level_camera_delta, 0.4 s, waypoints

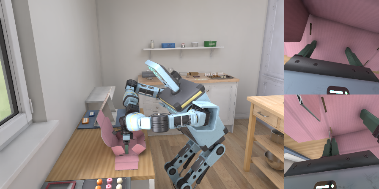R -170 707 1459, -41 91 -3, 6 0 -100, 3. L -125 752 1305, -1 100 0, -5 0 100, 94. Base. Camera 1567, -1 27 96, 100 3 0

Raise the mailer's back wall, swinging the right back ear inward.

R523530500501499497501 L501515498498499499501 B500500500
